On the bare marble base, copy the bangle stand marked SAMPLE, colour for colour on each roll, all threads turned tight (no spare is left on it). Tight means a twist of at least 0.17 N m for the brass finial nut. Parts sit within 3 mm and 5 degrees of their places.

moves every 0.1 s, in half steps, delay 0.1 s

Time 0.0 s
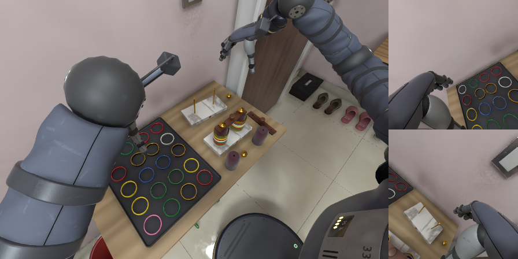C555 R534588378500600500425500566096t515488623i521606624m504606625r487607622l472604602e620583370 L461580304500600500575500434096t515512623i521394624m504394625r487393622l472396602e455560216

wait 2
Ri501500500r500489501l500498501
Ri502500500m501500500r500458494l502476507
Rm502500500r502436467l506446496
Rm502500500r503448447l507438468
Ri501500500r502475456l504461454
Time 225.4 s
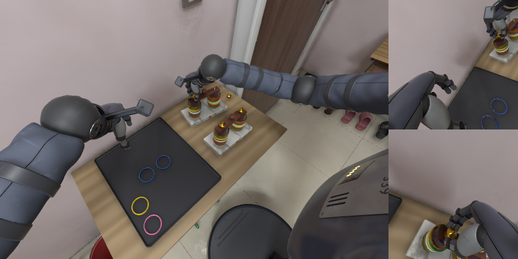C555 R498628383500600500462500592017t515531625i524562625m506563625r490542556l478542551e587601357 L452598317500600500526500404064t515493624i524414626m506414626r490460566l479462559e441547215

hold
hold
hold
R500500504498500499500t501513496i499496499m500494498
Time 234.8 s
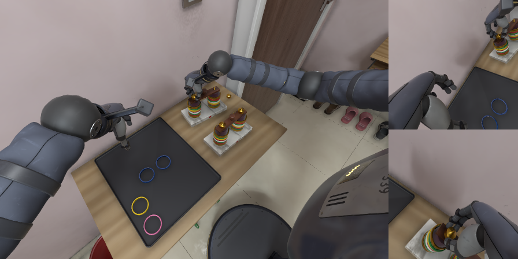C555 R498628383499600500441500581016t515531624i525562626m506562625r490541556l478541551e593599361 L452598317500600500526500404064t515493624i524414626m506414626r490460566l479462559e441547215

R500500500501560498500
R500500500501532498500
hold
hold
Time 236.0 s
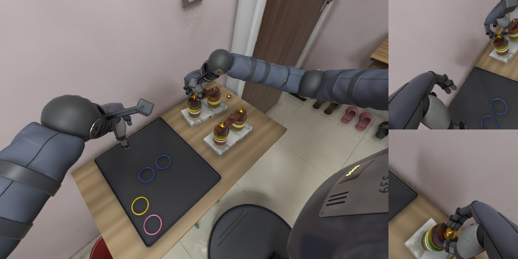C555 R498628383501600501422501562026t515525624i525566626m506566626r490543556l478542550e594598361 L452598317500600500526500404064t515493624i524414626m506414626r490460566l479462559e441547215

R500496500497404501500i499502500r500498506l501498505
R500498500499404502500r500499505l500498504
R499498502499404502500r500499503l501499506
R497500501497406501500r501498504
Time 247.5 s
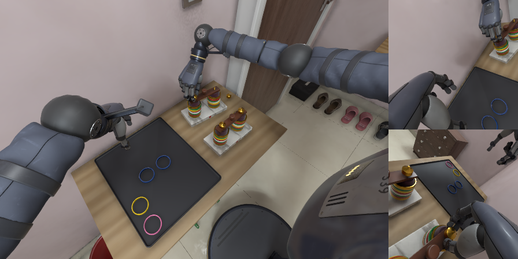C555 R498628383500600500448500415021t515529624i524564626m507564625r490540566l479539560e573579365 L452598317500600500526500404064t515493624i524414626m506414626r490460566l479462559e441547215

Rt500506498i499496498m500498498r500500499l500500499
Rt501512496i499494497m499496497r500500497l500500497
Rt501515495i499492497m499494497l501500497
R499498502500508500500t501513496r500500497
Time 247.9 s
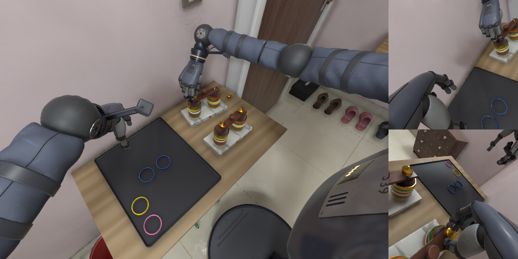C555 R498628383500600500448500415018t515530624i524563625m506563625r490540565l479539559e573579365 L452598317500600500526500404064t515493624i524414626m506414626r490460566l479462559e441548215

R500498500500532500500i498492498r500500497l501501497
R500498500500558500500
R499498502500580500500r500500497
R499498502500594500500r500500497l500500498e587534509
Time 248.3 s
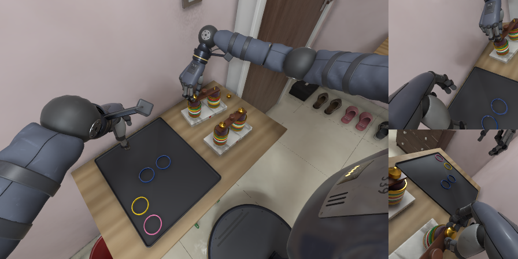C555 R498628383500600500430500429017t515531624i524562626m506562624r490540561l479540555e581583367 L452598317500600500526500404064t515493624i524414626m506414626r490460566l479462559e441548215

R500498500502596501500
R500500500501594503500i498491497r500501497l500500498e557530494
R499500502499596502500e532540481
R499500502500600500500
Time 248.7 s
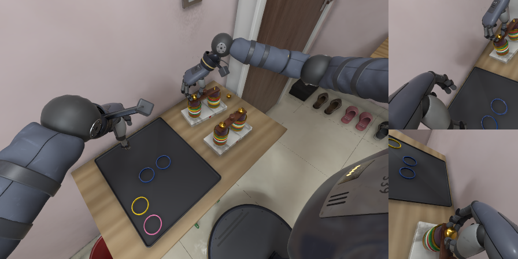C555 R498628383500600501400500492017t515531624i524562626m506562624r490540559l479540553e597590367 L452598317500600500526500404064t515493624i524414626m506414626r490460566l479462559e441547215

R499498502500600500500m500495499r499501499l500501499
R499498502500600500500
R499500502500600500500
R501500503502596501500r500501499l500501499
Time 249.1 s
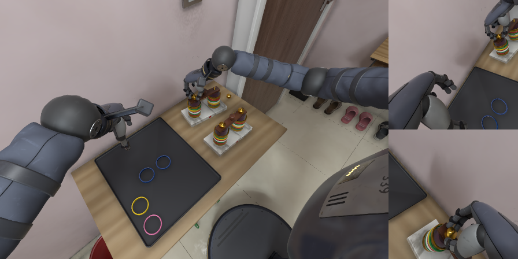C555 R498628383500600500416500554017t515530624i524562625m506562625r490541557l479540552e596598362 L452598317500600500526500404064t515493624i524414626m506414626r490460566l479462559e441547215

R501498503503580499500
R501498503501558498500
R501498503501530498500
hold
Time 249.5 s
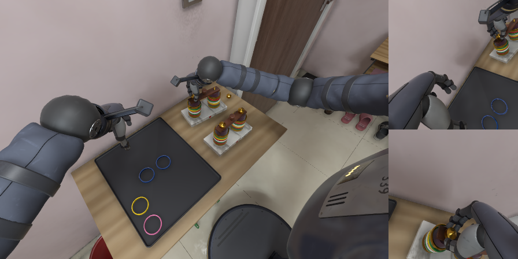C555 R498628383499600500465499594017t515530624i524562625m506561625r490542556l478542551e584601355 L452598317500600500526500404064t515493624i524414626m506414626r490460566l479462559e441547215

R502498501
R502498501500500500500
hold
Rt501509498i499495499m500498499
Rt500502500i500499500m500499500
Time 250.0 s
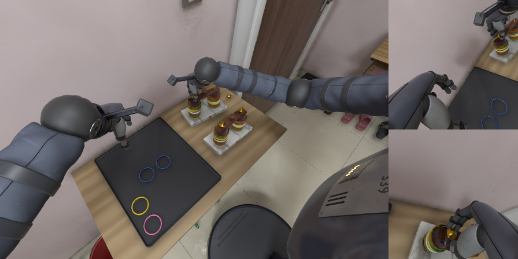C555 R498628383500600501474499597017t515530624i524561625m506561625r490542556l478542551e583601355 L452598317500600500526500404064t515493624i524414626m506414626r490460566l479462559e441547215

R502498501498490499500t500499500i500501500m500501500
R502498501498468499500t500498500i500502500m500502500
R502498501500446500500t500497500i500504500m500504500
R500498500500422500500
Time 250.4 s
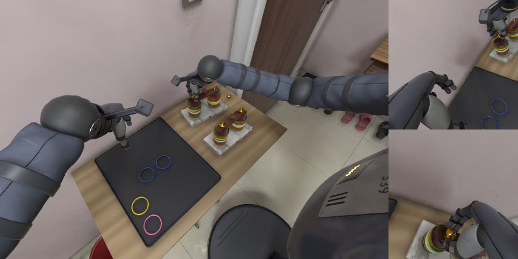C555 R498628384500600500458500591022t515527624i524563626m506563625r490542556l478542551e585601356 L452598317500600500526500404064t515493624i524414626m506414626r490460566l479462559e441547215

R501500498500406500500t500498500
R500498500500402500500t500500499i500503500m500503500r500500503l500499503
R500498500498400499500t499500500r500499504
R500500500497400501500t500501500r500497505l501498506
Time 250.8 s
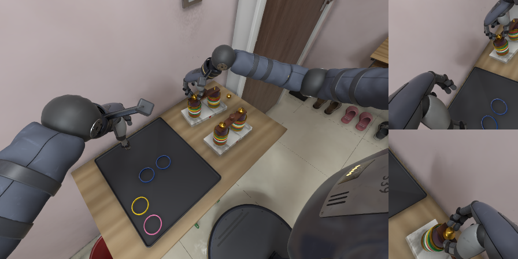C555 R498628384501600501410501544027t515525624i524567626m506567625r490542557l478541552e596597362 L452598317500600500526500404064t515493624i524414626m506414626r490460566l479462559e441547215

R498500499497400501500t500500501m501501500r500499506l501499503
R500500500499400502500l500500502
R499500497499400502500r500501503l500500502
R499500497497400501500r500500502
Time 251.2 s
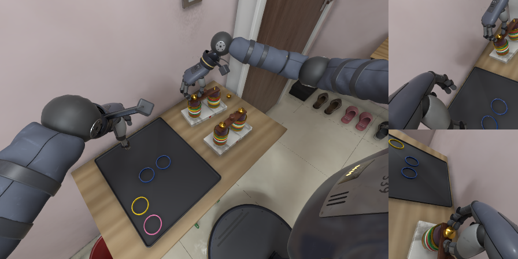C555 R498628384501600501404501471028t515526625i524568626m506568625r490541564l478540556e595590367 L452598317500600500526500404064t515493624i524414626m506414626r490460566l479462559e441547215

R498500499498406499500
R498500499500422500500r500500501l500500502
R499500497500442500500r500500501
R501500498500470500500
